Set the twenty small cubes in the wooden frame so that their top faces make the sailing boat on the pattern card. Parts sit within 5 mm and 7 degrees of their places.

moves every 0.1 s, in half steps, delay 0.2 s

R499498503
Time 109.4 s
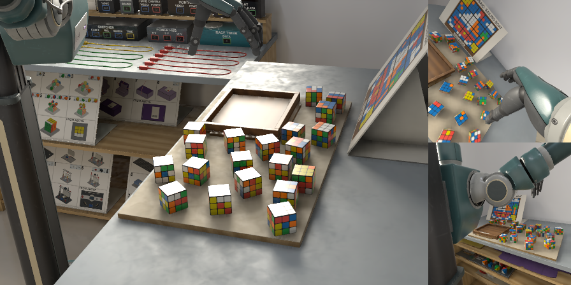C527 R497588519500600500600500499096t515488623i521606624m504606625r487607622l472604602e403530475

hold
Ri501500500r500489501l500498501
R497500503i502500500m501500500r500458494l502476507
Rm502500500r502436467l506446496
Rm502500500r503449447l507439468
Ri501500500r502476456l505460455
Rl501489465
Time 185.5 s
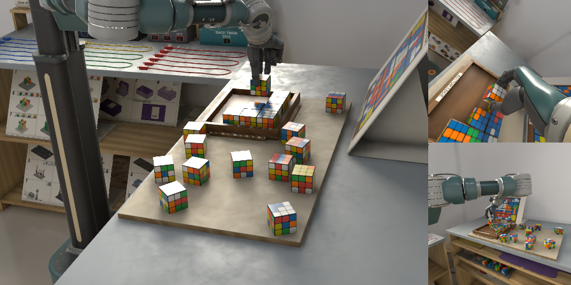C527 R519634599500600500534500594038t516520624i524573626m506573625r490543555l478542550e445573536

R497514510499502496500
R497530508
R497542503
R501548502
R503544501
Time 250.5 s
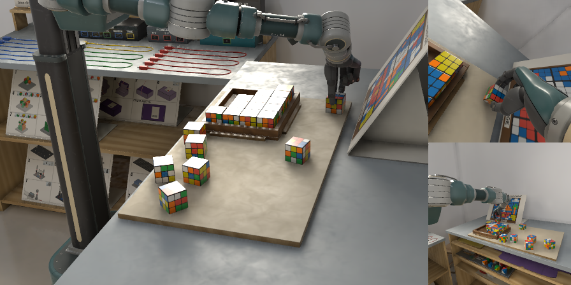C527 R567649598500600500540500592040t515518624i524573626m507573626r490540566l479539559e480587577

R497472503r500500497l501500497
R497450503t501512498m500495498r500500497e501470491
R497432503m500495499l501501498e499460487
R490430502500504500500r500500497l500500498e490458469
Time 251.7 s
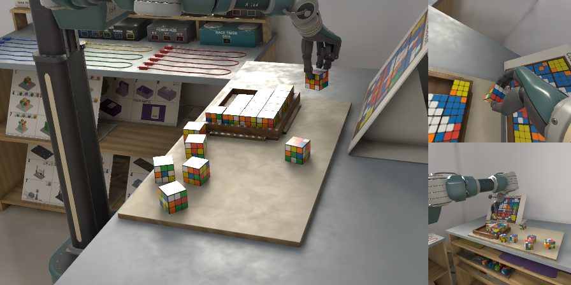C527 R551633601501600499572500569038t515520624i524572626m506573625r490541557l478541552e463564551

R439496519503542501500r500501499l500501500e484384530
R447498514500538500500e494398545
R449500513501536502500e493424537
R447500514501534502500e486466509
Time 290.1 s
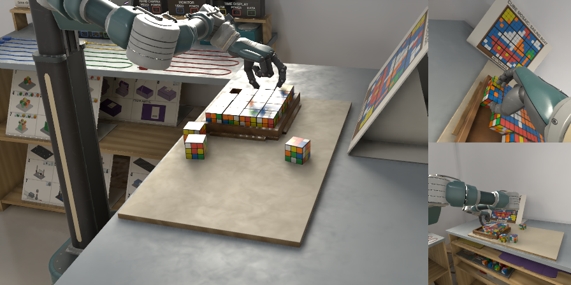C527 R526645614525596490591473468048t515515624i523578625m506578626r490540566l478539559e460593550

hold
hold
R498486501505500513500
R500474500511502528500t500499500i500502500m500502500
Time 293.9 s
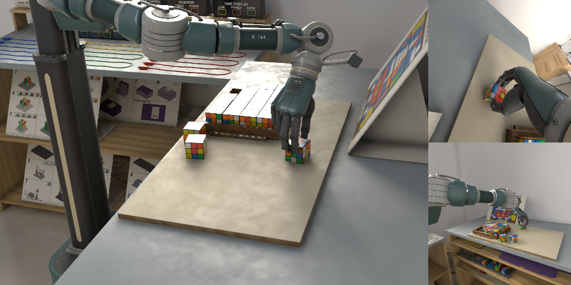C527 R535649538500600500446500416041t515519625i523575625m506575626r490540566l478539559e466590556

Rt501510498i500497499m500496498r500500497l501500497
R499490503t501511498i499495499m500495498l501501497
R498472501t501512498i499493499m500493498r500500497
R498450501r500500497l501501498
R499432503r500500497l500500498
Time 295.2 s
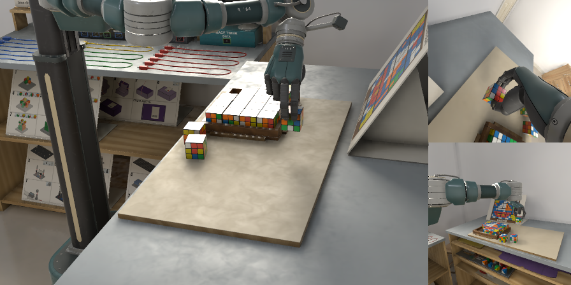C527 R531632547500600499484499401038t515521624i523573625m506573625r490541557l478541552e457579545

R472498566503420501500m500494499r499501499
R474498566503422501500e454492468
R472500566503422501500e455498472
R474498568500422500500
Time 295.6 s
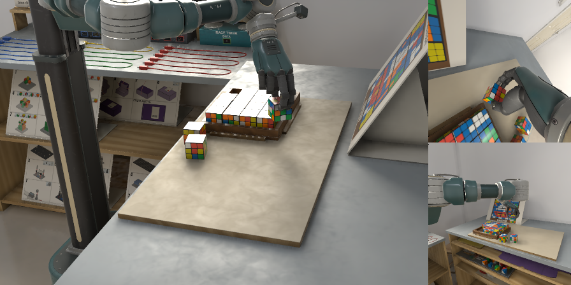C527 R526632559500600500532500405038t515521624i523573625m506573625r490542556l478542551e450578539

R473500568500422500500
R472498566502422499500
R472498566503420501500
R474498566502420499500
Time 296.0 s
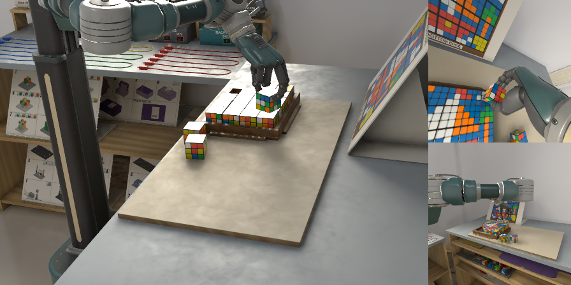C527 R521633572500600499577499436038t515521624i523573625m506573626r490542556l478542551e441578533

R474498566502422499500e467492487
R474500566502422499500
R474498566500422500500
R474500566501420502500
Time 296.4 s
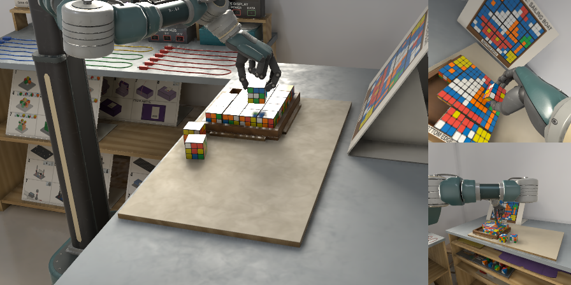C527 R516632585500600499599500486038t515521624i523573625m506573626r490542556l478542551e433578530

R474500566501420502500
R473500564503422501500
R474502566503422501500
R474504566503422501500e525498510
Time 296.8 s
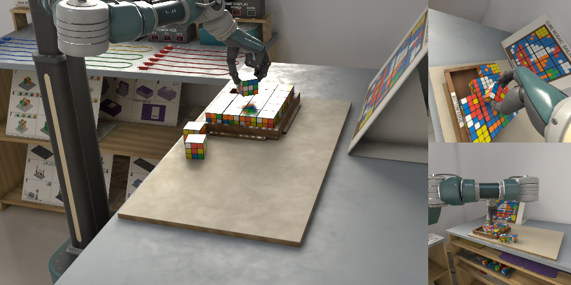C527 R510633599500600499588500547038t515521624i523573625m506573626r490542556l478542551e431577529

R477506562503426501500e536502516
R479506557500432500500
R482506548500444500500
R484504536500458500500
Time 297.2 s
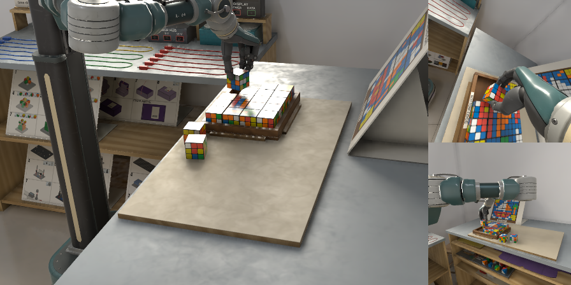C527 R505634610500600500558500581038t515521624i523573625m506573626r490542556l478542551e436577531

R490502523500474500500
R494500513500486500500
R498500507
R499500503501498502500
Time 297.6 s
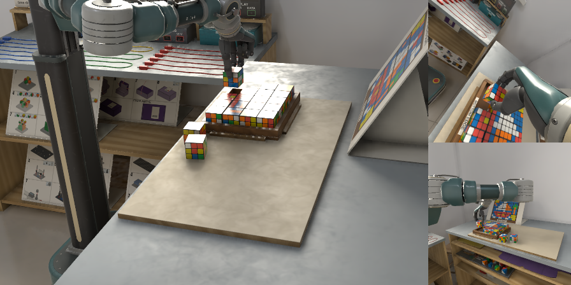C527 R503634616500600500535500594038t515521624i523573625m506573626r490542556l478542551e442579534

hold
R499500503500500500500
hold
hold
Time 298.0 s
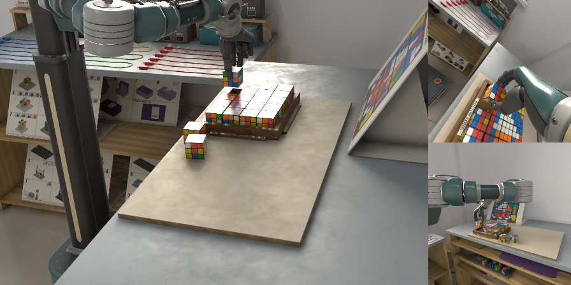C527 R503635616500600500533500594038t515521624i523573625m506573626r490542556l478542551e442579534

hold
R499504503501500497500
R499510503503498497500
R499518503
R501524502
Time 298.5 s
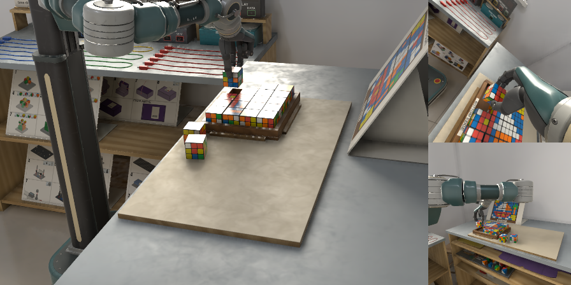C527 R503635616500600500534500594038t515521624i523573625m506573626r490542556l478542551e442580534

R503526501
R503522501
R503514501
R501512502t500511498i500495499r500501500
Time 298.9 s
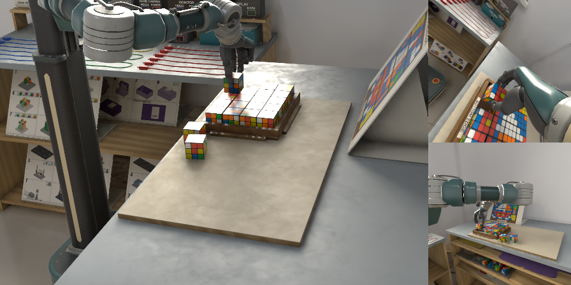C527 R503639616501600501533498594038t515521624i523573625m506573626r490542556l478542551e442583534

R499518503e501504502
R499526503e501506502
R499526503
R499522503t500509499i500496500m500496499
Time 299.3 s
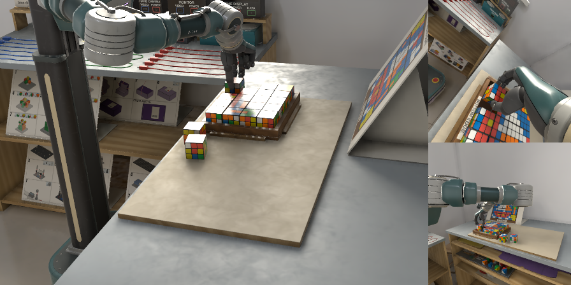C527 R504643616501600502533498594038t515521624i524573625m506573626r490543556l478542551e442584534

Rt500503500i500499500m500498500
R499502503t500499500i500501500m500501500
Rt500499500i500501500m500501500
Rt500498500i500502500m500502500
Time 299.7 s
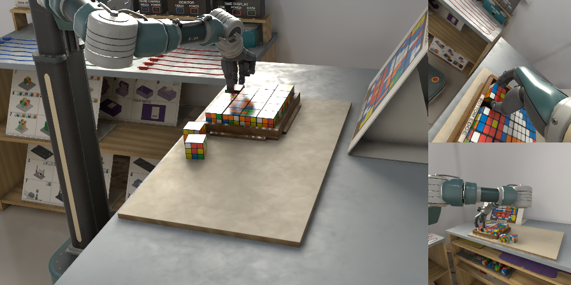C527 R504647616501600502533498594038t515520625i524574626m507573626r490543556l478542551e442585535

Rt500498500i500503500m500503500
Rt500496500i500504500m500504500
Ri500502500r500499502l500499501
Rt500498500r500498504l501497503
Rr500499503l501498505
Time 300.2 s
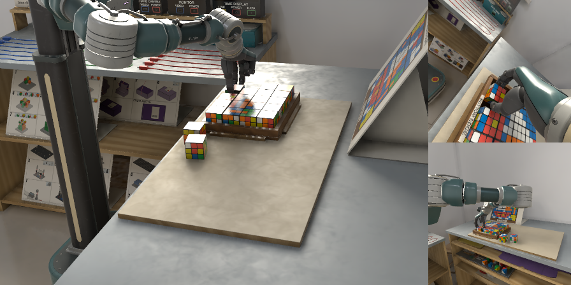C527 R504647616501600502533498594047t515516625i524578626m507578626r490543556l478542551e442585535

R499498503496500501500
R500494506482500505500r500500502l500500503
R502492510469500510500
R502490512462500512500r500500502
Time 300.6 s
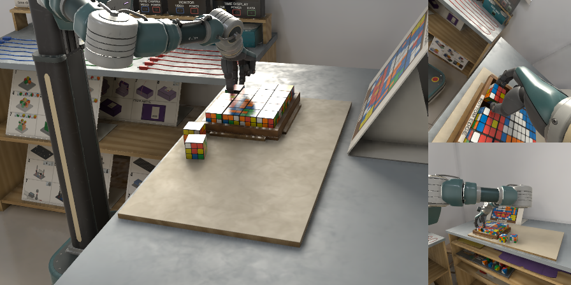C527 R504647616501600501533499594048t515516625i524578626m507579626r490541560l479539555e442585535

R500490506466500513500r500500502l501500502
R496492495478500509500r500500502
R491498482r500500502
R490500478r500500502l500500501
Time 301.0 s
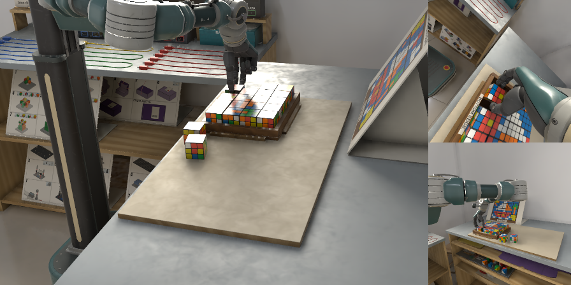C527 R504645617493598479532522592048t515515625i524578626m507579626r490541562l478539557e453578541

R490500480l500500501
R495498487
R497498493r500499501
hold
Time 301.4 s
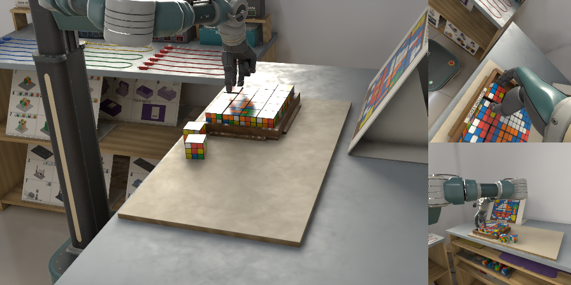C527 R502645612492597475532526591048t515515625i524578626m507579626r490541565l479539559e451577540

R498500501
Re500496500
hold
hold
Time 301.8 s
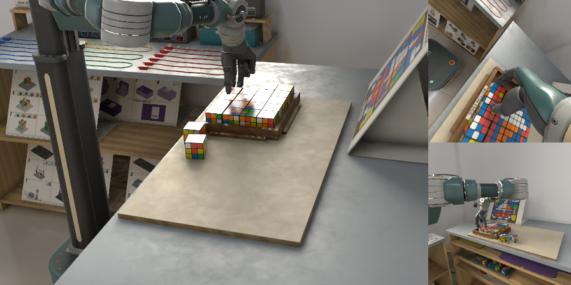C527 R502645611492597475532526591049t515515625i524578626m507579626r490540566l479539559e450577539

hold
R498486501515500494500i499500500
R497472499528500489500t500499500i499501500m500501500
R492466486535508486500
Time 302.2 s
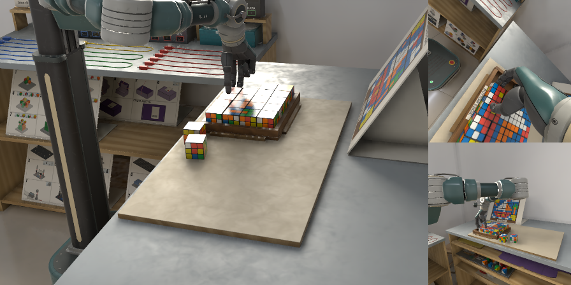C527 R502645611492597475532526591049t515515625i524578626m507579626r490540566l479539559e450577539

R487470471532518488500i500501500
R479482446521534492500t500499500
R471492423507550497500e395490461
R463498403502564499500e379482465
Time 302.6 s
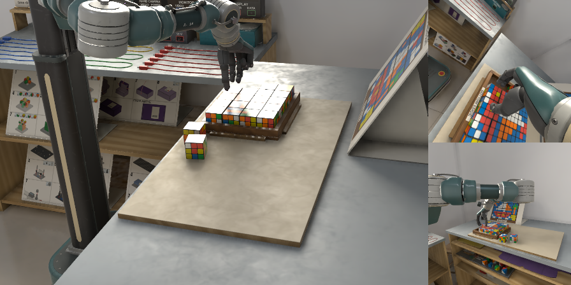C527 R501639608500600498540502591050t515515625i523579626m507580626r490540566l479539559e432580530

R457498388500574500500
R453500383500578500500
R453500383498578501500
R455500382498578501500
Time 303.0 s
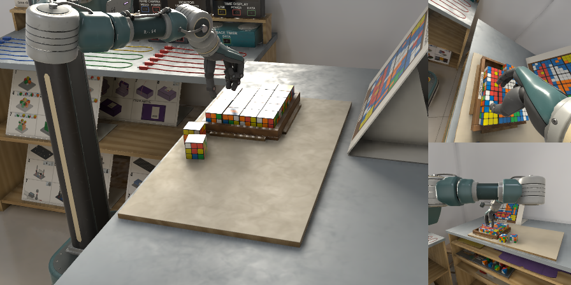C527 R493638587500600500577500564051t515514625i523579626m507580626r490540566l479539559e406577524

R458502383498576501500
R459506394500570500500
R465508408498562501500
R474508431498548501500
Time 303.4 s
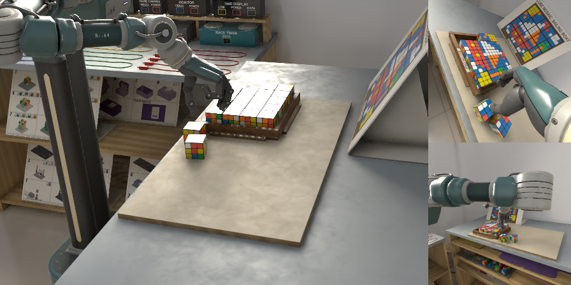C527 R484639563500600500599500516051t515514625i523579626m507580626r490540566l479539559e385576526

R481506451498534501500
R487504473498520501500
R493502488
R497500499500502500500
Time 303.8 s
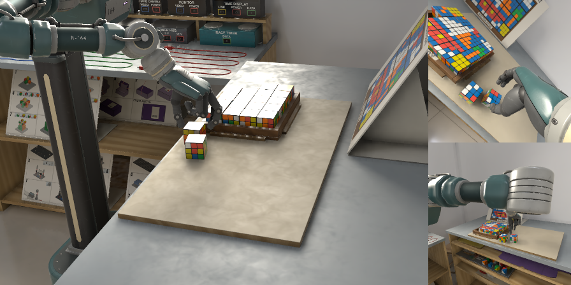C527 R479640551500600500599500487051t515514625i523579626m507580626r490540566l479539559e379576527

hold
hold
R499514503500502500500
R498528501
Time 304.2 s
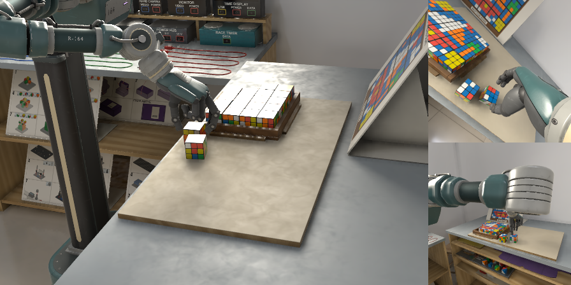C527 R479641549500600500598500483051t515514625i523579626m507580626r490540566l479539559e378576527

R498536501498502501500
R498532501
R499524503
R497516503t500503500i500497500m500496500
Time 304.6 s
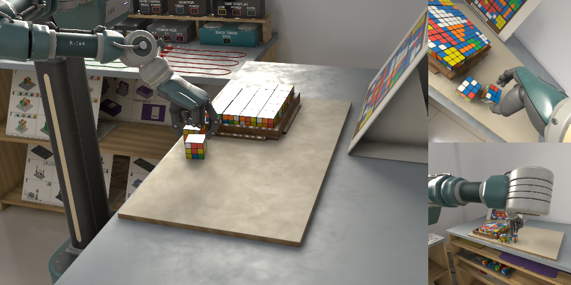C527 R479645548500600500598500481051t515514625i523579626m507580626r490540566l479539559e379576527

R500508504t500505500i500495500m500494500
R500504504t500505500m500494500
Rt500505500i500495500m500494500
Rt500505500i500495500
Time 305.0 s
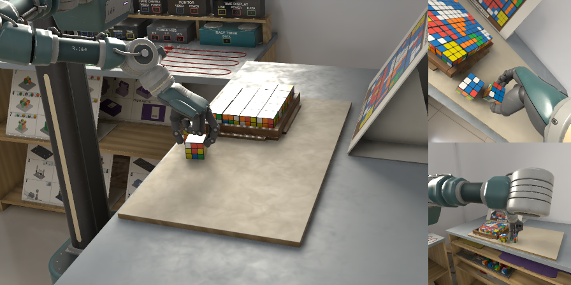C527 R478649548500600500598500481046t515516625i523577626m507577626r490540566l479539559e380577527

Rt500503499i500498500m500498499
Rt501508498i500497499m499496498r500500498l500500498
Rt501512498i500496499m499494498r500500497l501500497
R499490503
